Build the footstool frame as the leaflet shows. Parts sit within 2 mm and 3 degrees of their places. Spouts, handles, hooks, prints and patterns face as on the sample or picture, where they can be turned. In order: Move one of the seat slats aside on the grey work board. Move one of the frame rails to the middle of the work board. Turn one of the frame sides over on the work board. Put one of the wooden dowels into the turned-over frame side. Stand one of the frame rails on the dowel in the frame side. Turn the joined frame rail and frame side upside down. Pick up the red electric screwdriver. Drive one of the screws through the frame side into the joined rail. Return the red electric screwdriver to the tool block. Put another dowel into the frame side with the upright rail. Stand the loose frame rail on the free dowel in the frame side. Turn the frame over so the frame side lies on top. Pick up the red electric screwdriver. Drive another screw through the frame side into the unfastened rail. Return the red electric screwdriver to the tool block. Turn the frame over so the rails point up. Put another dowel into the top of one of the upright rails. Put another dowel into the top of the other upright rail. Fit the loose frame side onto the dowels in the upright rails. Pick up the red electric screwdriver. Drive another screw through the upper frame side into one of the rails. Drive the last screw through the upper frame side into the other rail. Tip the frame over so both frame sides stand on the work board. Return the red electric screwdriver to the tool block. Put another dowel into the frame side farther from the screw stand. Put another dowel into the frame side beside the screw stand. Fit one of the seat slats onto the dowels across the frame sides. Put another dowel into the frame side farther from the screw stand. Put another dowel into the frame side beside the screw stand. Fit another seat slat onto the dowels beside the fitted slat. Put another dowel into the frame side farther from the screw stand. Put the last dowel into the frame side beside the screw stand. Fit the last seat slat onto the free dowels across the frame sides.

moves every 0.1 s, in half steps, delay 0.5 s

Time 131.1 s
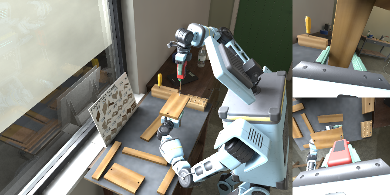C539 R540704557497600500541501591042e601674599 L538780563545498589589500455064e544788444

R498538504
hold
R497538503
R497538503
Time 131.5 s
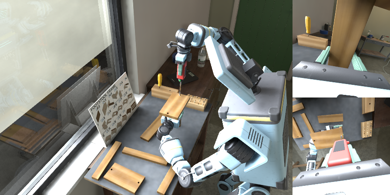C539 R540704557497600500541502591042e602674600 L538780563545498589589500455064e544788444

R498538504
R498538504
R498538504
R497538503
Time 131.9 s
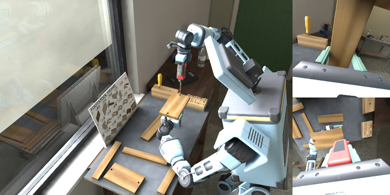C539 R540705557497600499541502591042e602675600 L538780563545498589589500455064e544788444

R497538503
R498538504
R498540504
hold
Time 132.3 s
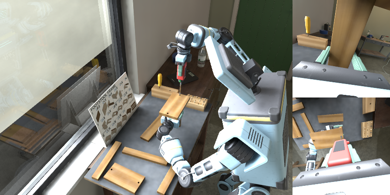C539 R540706557497600499541502591042e602675600 L538780563545498589589500455064e544788444

hold
R498538504
R498538504
R498538504
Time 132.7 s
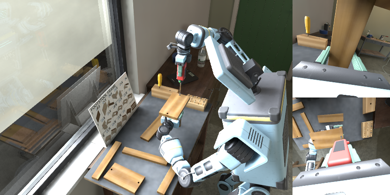C539 R540706557497600499540502592042e602675600 L538780562545498589589500455064e544788444

R498540504
hold
hold
R497538503
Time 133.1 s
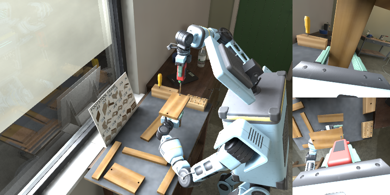C539 R540707557497600499540502592042e601675601 L538780562546498589589500454064e544788444

R497540503
hold
hold
R498538504
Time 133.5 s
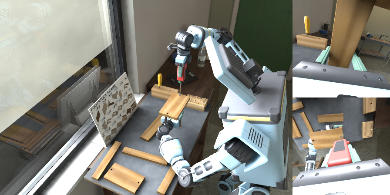C539 R540707557497600499540502592042e602676601 L538780562546498589589500454064e544788444

R498540506
hold
hold
R498540504
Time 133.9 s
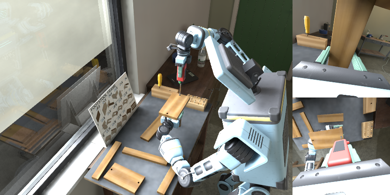C539 R540708557497600499540502592042e601676601 L538780562546498589589500454064e544788444

hold
hold
hold
hold
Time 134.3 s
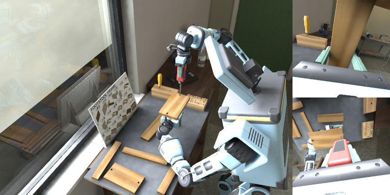C539 R540708557497600499540502592042e601676601 L538780562546499589589500454064e544788444

hold
R498538506
R498540506
hold
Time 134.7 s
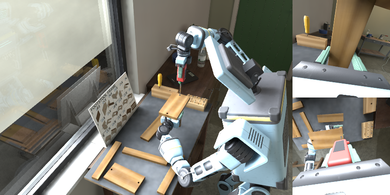C539 R540708557497600499539502592042e601676601 L538780562546499589589500454064e544788444

R498540506
R497540503
hold
R498540506
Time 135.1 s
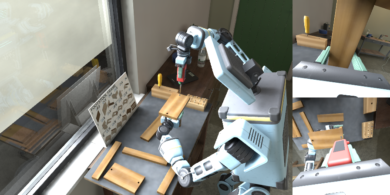C539 R540709557497600499539502592042e601676601 L538780562546498589589500454064e544788444

hold
hold
R499518502502506496500
R502500501501500498500
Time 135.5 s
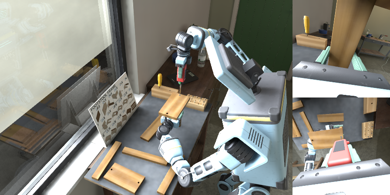C539 R540709557497600499539502592042e601676601 L538780562547498588588500453064e544788445

R502496501
hold
hold
R501498498498504499500
Le497500492
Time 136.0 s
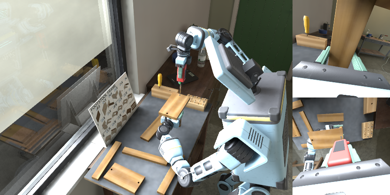C539 R540709557497600500538501592042e601677601 L538780562546499589589500454064e544788444

R500500500 Le480490485
Le464478478
Le458470477
Le459468480
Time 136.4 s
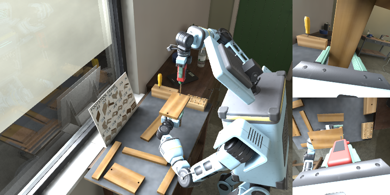C539 R541708557497600500537502593042e601676601 L538779563545499589589500455064e544788444

Le460468482
Le463468486
Le466468487
Le467466490
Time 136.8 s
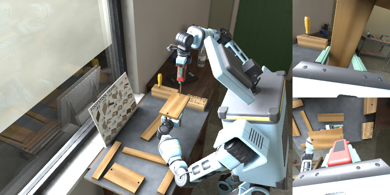C539 R541708557497600499537502593042e601677601 L538779563545498589589500455064e540786442

Le475474491
hold
L498502499
hold
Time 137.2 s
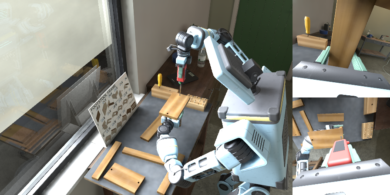C539 R540708557497600499537502593042e601677601 L538780563545498589589500455064e531779439

hold
R500488500
R501478503
R500468515
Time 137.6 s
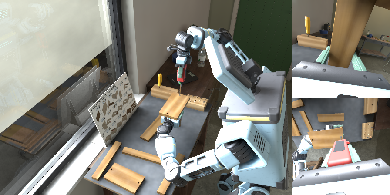C539 R540709557497600499537502593042e601677601 L538780563545499589589500455064e527774438

R496466533
R494490559501502498500e515500511
R491518581503502499500e528502521 L503500503
R490532594e529512528 L506502511489502504500
R490540598500502500500e523524532 L512504518481504509500e472464518
